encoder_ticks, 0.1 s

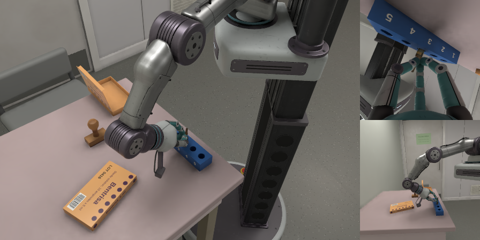R joints -54 92 50 91 95, 223 230 944, -46 -64 -61, 78 -62 6, 0, tips 0 -7 123, 6 4 124, -4 2 124. Torso joints 831. Camera 184 796 1563, 5 -71 -70, -100 -8 0
1429,3093,2612,3079,3124,0,0,-7,123,6,4,124,-4,2,124,831

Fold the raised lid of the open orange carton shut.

1429,3083,2610,3083,3125,0,0,3,118,-6,-3,116,8,-5,116,831
